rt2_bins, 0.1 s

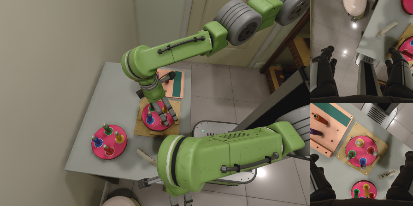R 494 53 132, -20 -13 -97, -56 83 0, 126, tips 18 -99 128, 18 102 129, -18 101 129, -18 -102 129. L 426 332 164, -1 0 -100, 37 -93 0, 126, tips 18 74 147, 18 -74 147, -18 -74 147, -18 74 147. Base. Camera 468 393 696, 6 -51 -86, -99 -11 -1

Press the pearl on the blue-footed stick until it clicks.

0 124 126 129 135 118 125 0 128 128 128 128 128 128 128 128 128 128 128 128 128 128 128 128 128 128 0 128 128 128 128 128 128 128 128 128 128 128 128 128 128 128
